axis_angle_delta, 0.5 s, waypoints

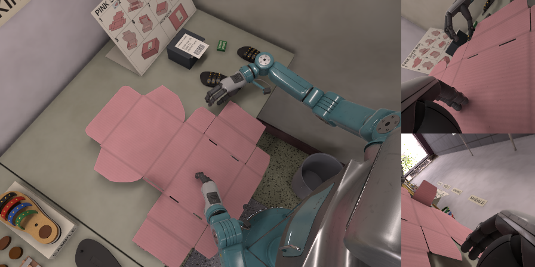R 565 -250 863, 33 59 -74, 36 65 67, 39, tips 15 20 124, 21 74 125, 4 74 125. L 427 49 819, 35 0 -94, -66 71 -24, 96, tips 14 13 123, 21 -105 124, 4 -107 126. Base. Camera 318 219 1818, 22 -32 -92, -85 -53 -1

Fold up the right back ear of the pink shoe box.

right position: 1.4 3.8 -1.8; rotation: 0.05 1.00 0.01 0.1; gripper: 3.9; thumb: 0.0 0.0 0.0; index: 0.0 0.0 -0.1; middle: 0.0 -0.1 0.0
left position: 0.2 0.2 -1.6; rotation: -0.82 -0.31 -0.48 0.9; gripper: 9.0; thumb: 0.8 -0.8 0.3; index: 0.0 0.0 0.0; middle: 0.0 -0.1 0.0
base: 0.0 0.0 0.0
